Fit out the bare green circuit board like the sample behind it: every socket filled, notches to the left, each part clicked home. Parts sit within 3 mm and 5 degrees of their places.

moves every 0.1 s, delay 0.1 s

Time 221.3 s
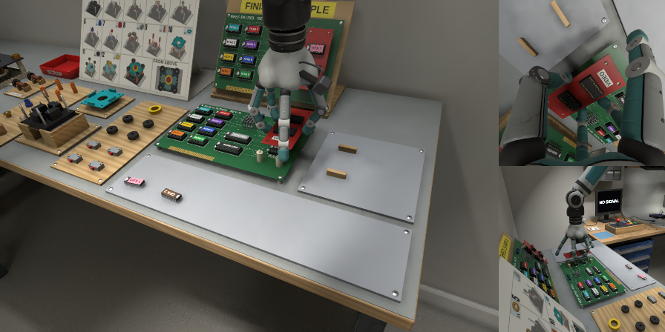C540 R509588385500600500411500545059t500462646i595469643m521530646r479531646l405469643e464455325

R499508499
R500502499r502490497l503501501
Ri498501501m497488497l504501502
hold
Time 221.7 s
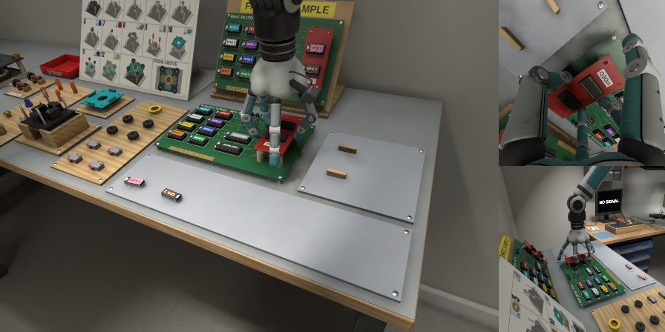C540 R508591385500600500411500545059t500462646i592470644m521530646r479531646l408470644e465457326

hold
R501501499500501500500
R501503499500502500500
R500504498
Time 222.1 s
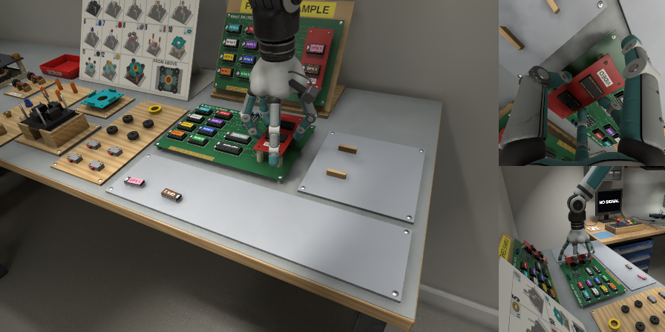C540 R508591385500600500411500546059t500462646i591470645m522530646r479531646l411471645e465457326

R500504498
R500503498
R500502499i499500500r502489497
hold
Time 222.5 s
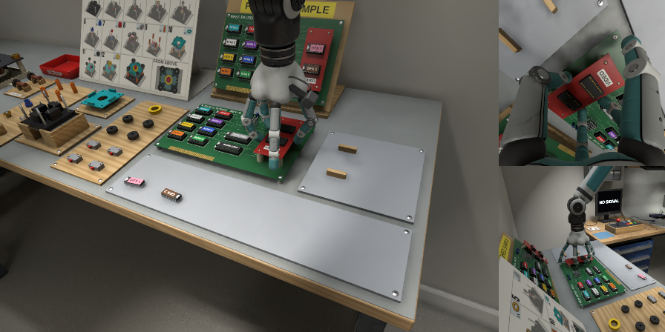C540 R508593385500600500411500547059t500462646i590471645m522530646r479531646l411471645e465459327

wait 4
Rt500507498m499494498r501495499
Rt500501500m500499500r500499500
Rt500499500m500501500r500501500
Rm501501500r499501500
Rt500500499
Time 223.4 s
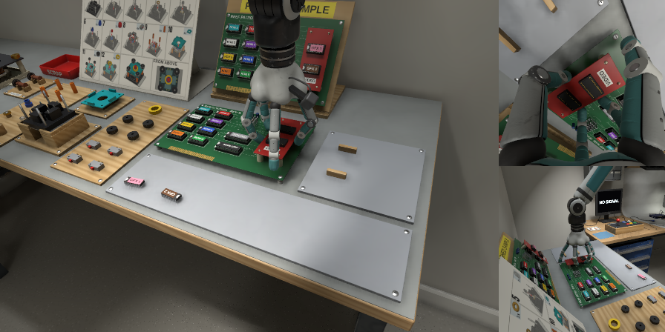C540 R508594385500600500411500546063t500459646i589471645m522532647r477532646l411471645e465459327

Rt500499500m501501500r499501500
Rt500496500m503503500r497503500
Rt500496500
Rt500498500i507498497m503503500r498502500l493498496
Ri515495491m502502500r499501500l487496492
R500498498i517495489l484495490
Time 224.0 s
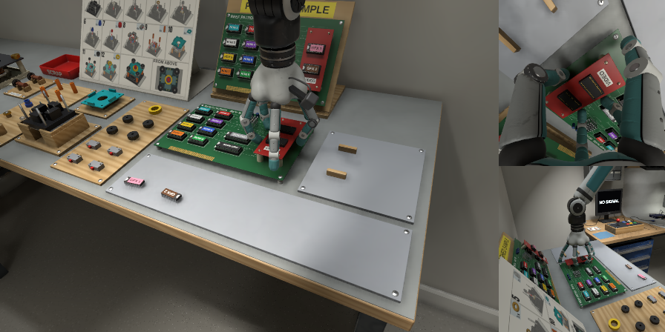C540 R508594385500600500411500547071t500456646i593469643m525535647r475535646l408470644e465459327

R500496498i514496489r499501500l487496492
R500493499i510497492l491497493
R500491499i506498495l492497494
R500490499l494498495
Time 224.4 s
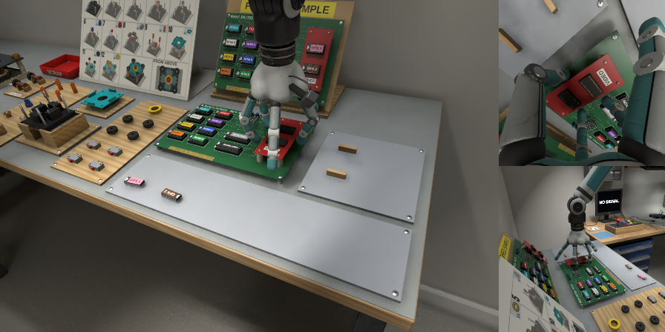C540 R508592385500600500411500547072t500456646i610464631m526536647r474536646l393465634e465457326

R500490499i502499499
R500492499
hold
hold
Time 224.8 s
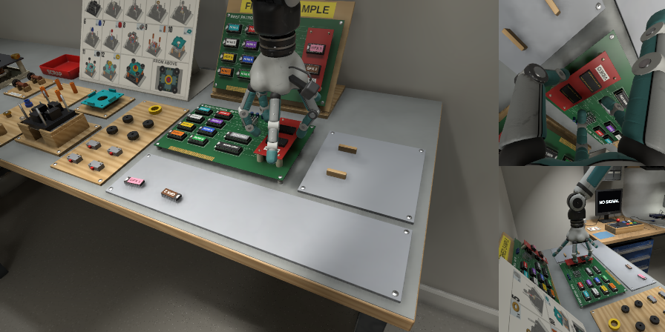C540 R508589385500600500411500547072t500456646i613463629m526536647r474536646l387463629e464455325

hold
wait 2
R507498494t500503500m498497500r501498501
R514498491t500505500m497496500r502497501
R518499490m497496500r503496500
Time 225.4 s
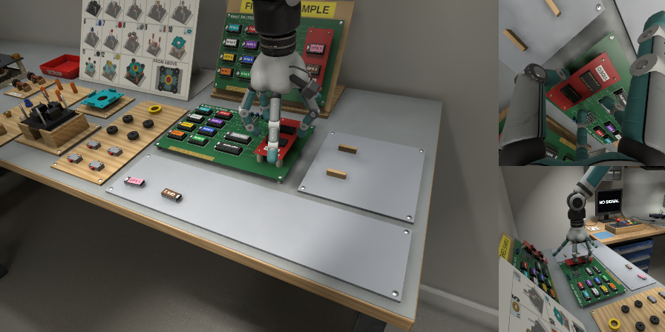C540 R510588384500600500411500546070t500457646i612464630m525534647r474535647l387463629e466456324

R516500490t500501500m499499500r501499500
R511500493t500502499i500501500m498498499r502498499l501501501
R505501496t500501500i501500499m499499500r501499500l500500499
R501503498m499499500r501498500l500500499
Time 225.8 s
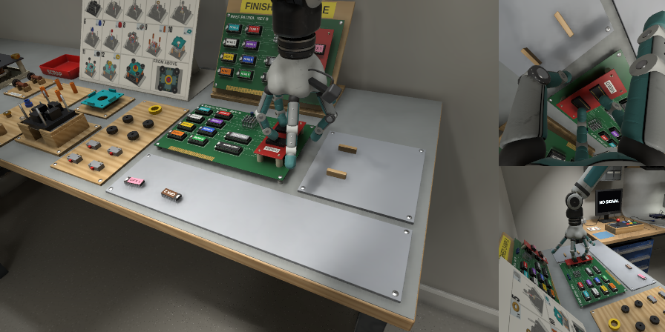C540 R516589381500600500411500547062t500461646i611464631m523531646r477532646l388464630e468457323

R500506498t500501500i501499499m499499500r501499500l502501502
R500508498t500502500i499500500m499499500r501499500
R500511497
R500514497i499500501m498499500l505501504
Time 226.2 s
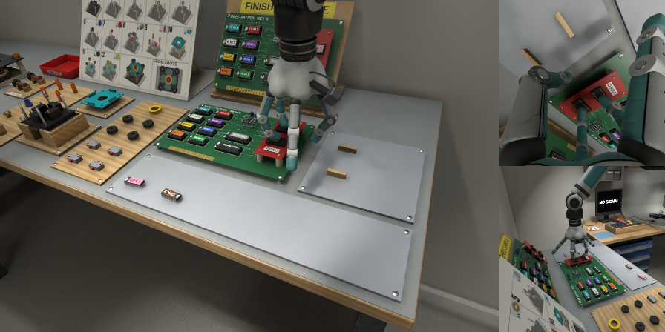C540 R516590381499600501411499546060t500463646i609464632m523530646r478531646l390464631e469458323

R500517496499501499500i497501502r500500501l503501503
R500517496i496501503r500500501l503501502
Ri497501502
Ri499500501l501500500
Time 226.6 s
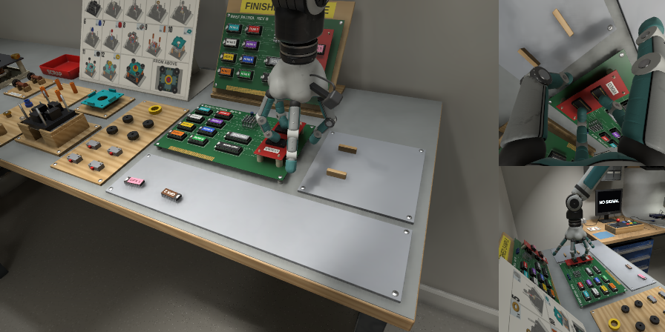C540 R515591381498600502412498547058t500463646i606465634m524529644r478530644l393465634e469458323

Rl501500500
hold
hold
R501503496t500503499i499501501m496498502r501498502l500500501
R498491495498502497500t500507498i496502503m494496501r503496501l502501502
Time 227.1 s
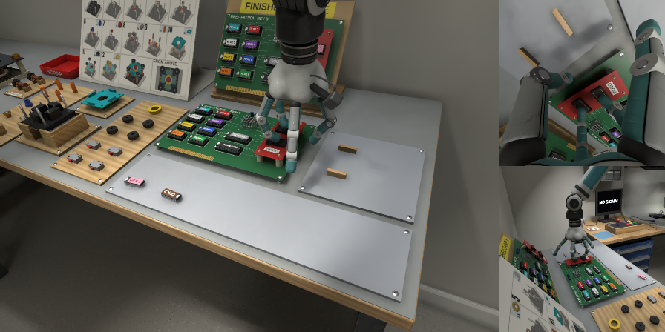C540 R515590381498600501412497547058t500464646i605465635m523529645r478530645l395466635e469458323

R483481492499510498500i494502504m495495499r504495499l506502504
R464475489499520498500t500506498i494502504m496495498r504495498l506502504
R449482485499529499500t500504499i494502504m497496499r504496499l506502504
R441493484500534500500t500497502i512496490m501502502r499501502l488496491
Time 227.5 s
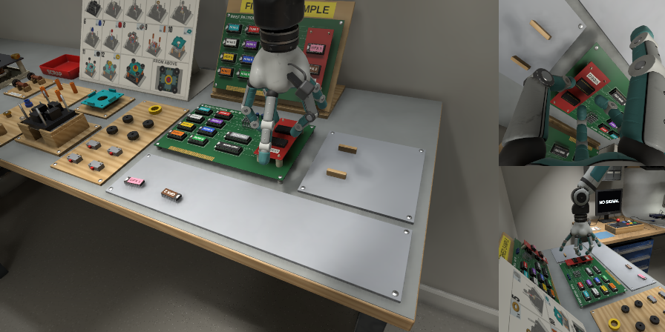C540 R505583378500600500423500564044t500471644i600468639m518524644r482525644l400468639e464449321

R439499483500536500500t500499503m500500503r500500503
R439499483500536500500t500503502m498497502r502497502
R439499483500536501500t500509501m495493501r505493501
R440499482500536501500t500505500m497496500r503495500
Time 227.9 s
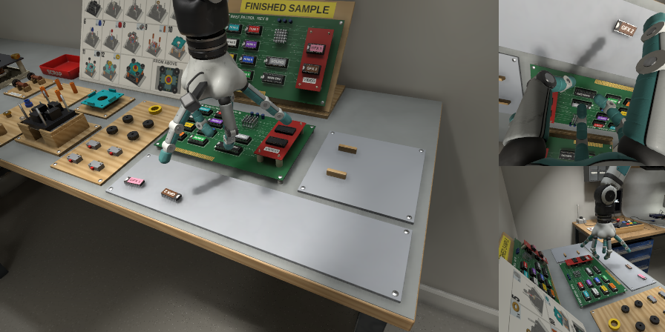C540 R475583371501600500474500596038t500474647i612464630m516521647r484522647l388464630e448436319

R442500483500536501500t500505500m497496500r504495500
R445500484500533501500t500503499m498497499r502497499
R451500486500527501500t500506497i499500502m496495497r504495497l502501501
R459501488500521501500t500501500i501500500m499499500r501499500l500500499
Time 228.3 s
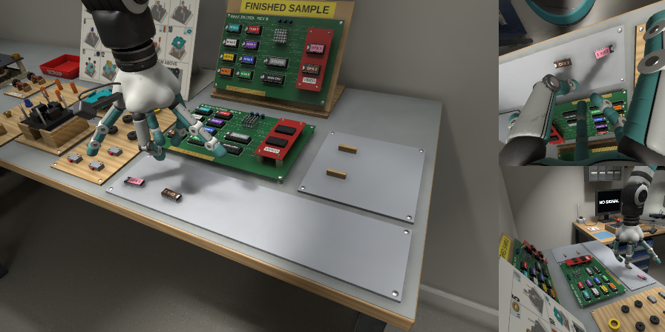C540 R451583365501600500521500598026t500480645i612463629m512517646r487517646l388464630e436431318

R470503491500512501500t500502499i499500501m499498499r502498499l501500500
R479503494500505501500t500504498i495502504m498497498r503496498l503501503
R489502496t500499500i500500499m500501500r500501500l498499499
Rt500500501i501500500m499499500r500499500l499500500
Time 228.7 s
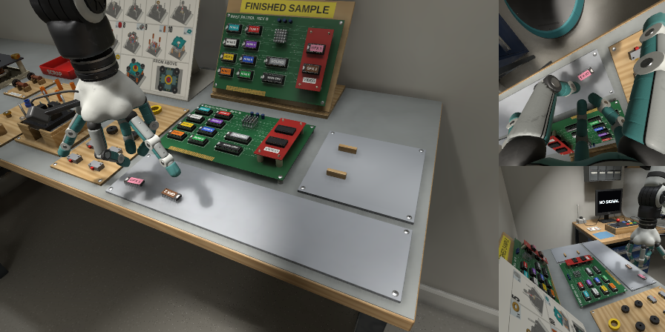C540 R441584363500600500533500595020t500482644i609465632m511515644r490514645l390464631e431430319

Rt500503499i497501503m498498499r502498499l505502504
Rt500506498i495502505m497496498r503496498l506502505
Rt500497502i502499498m502502502r498502502l498499498
hold
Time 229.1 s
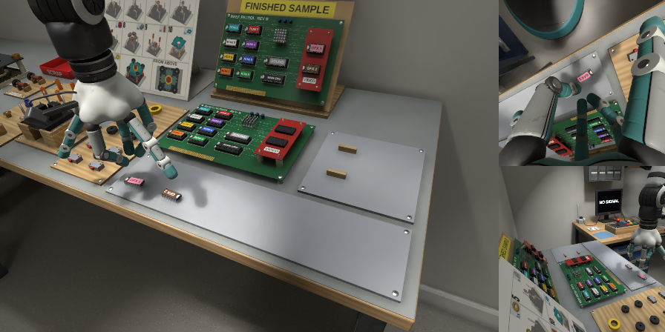C540 R441584363500600500533500595016t500485644i608465633m510513644r491513644l392465634e431430319

Rr497504502
hold
R500500499
R498507499
R495515500
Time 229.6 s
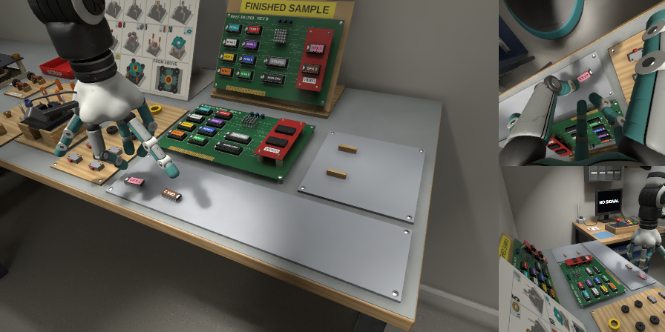C540 R441585363500600500532500595025t500479647i613463629m512516647r488517646l388463630e431431320

R494524501
R494529500
R496524499
R498516499
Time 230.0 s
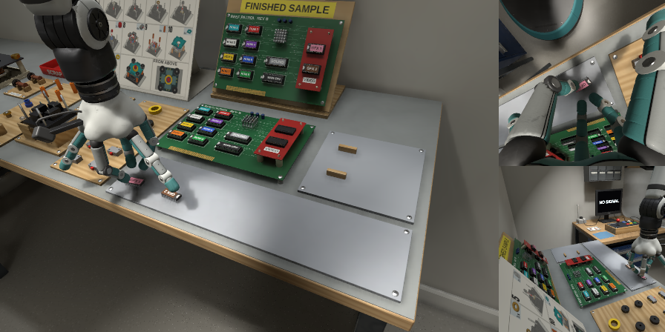C540 R438596364500600500532500595025t500479647i613463629m512516647r488517646l388463630e431439328

R500507498
hold
Rm500501500
hold
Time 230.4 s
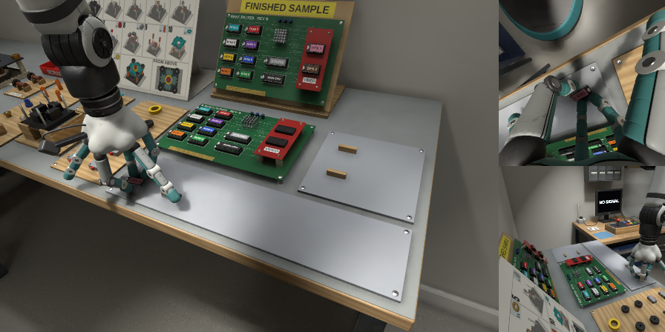C540 R438599364500600500532500595025t500480647i613463629m512516647r488517646l388463630e431440329

Rt500499500
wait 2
Rt500503500m498498500r502498500
Rt500504500m497497500r503497500
Rt500504500m497496500r503496500
Rt500504500m497496500r502496500
Rt500504500m498496500r502496500
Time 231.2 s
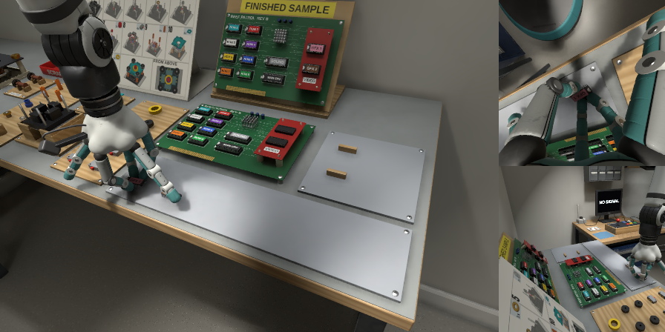C540 R438599364500600500532500595017t500483647i613463629m509513647r490513647l388463630e431440329

R500500499t500499500m501500500r503496500
Rt500503498i499500501m499498498r501498498
Rt500506496i496502504m497496497r503497497l502501502
Rt500510495i494502505m495494496r503495496l506502505
Ri494502505m496494497
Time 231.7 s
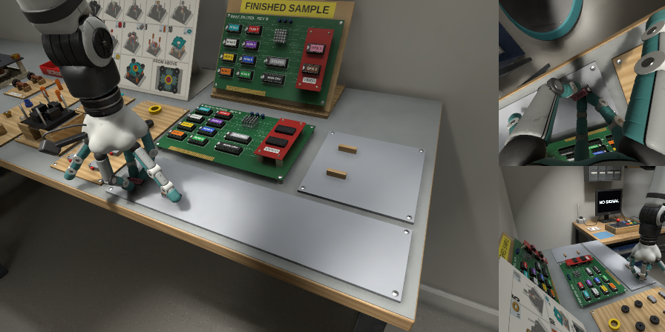C540 R438599364500600500532500595014t500484646i611464631m509512646r492512646l389464630e431441329

R500494499t500508496i494502505m497494497l506502505
R500484499i494502505l506502505
R504471500i494502504l506502505
R510460502500501500500i494502504l506502504
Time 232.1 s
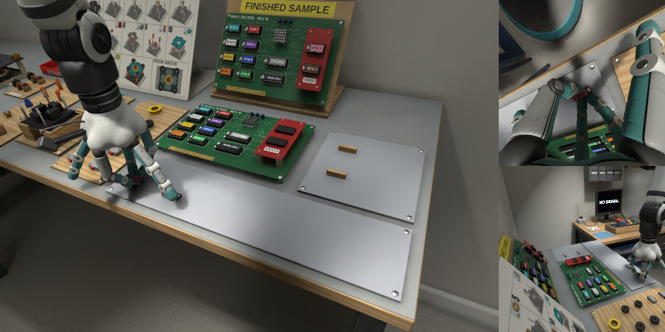C540 R438594364500600500532500595013t500485646i603466637m508512646r492512646l396466637e431436325

R524464508i494502504m498494497l506502504
R541479515500502500500i493502504
R552492519500503500500i493502504r503494497l505502503
R555498520500503499500
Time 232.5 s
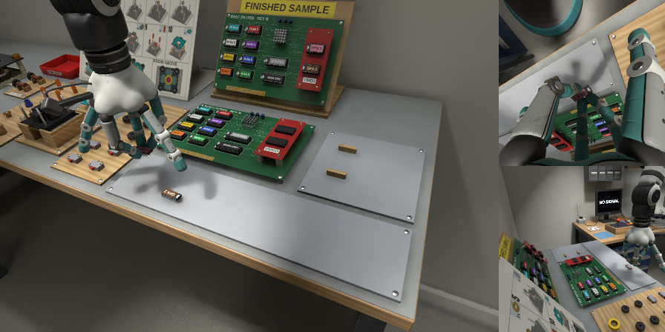C540 R451582369500600500535500594013t500485646i596469642m508512646r492512646l402468641e438433319

R555499520500503499500i495502503
R555499520500503500500l503501501
R555499520500503500500
R555500520500503499500l503501501
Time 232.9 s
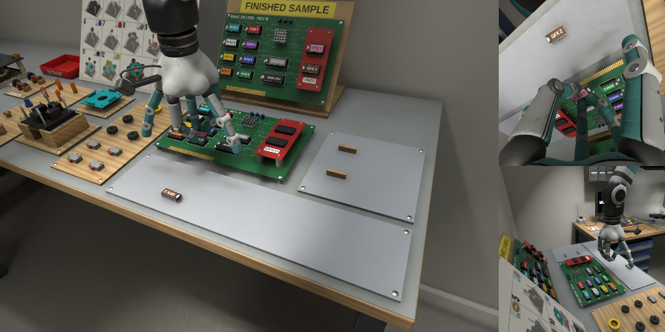C540 R476582378499600500539500592013t500485646i590471645m508512646r492512646l407470643e450440322

R555500519500503499500l503501502
R554499519500503499500
R550500518501503499500
R543504515501503499500
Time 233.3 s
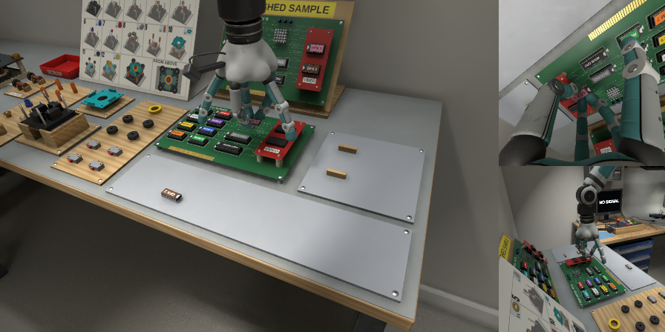C540 R500582386500600499543501590013t500485646i590471645m508512646r492512646l410471645e461451325

R530509510
R515513505
R505511501
hold
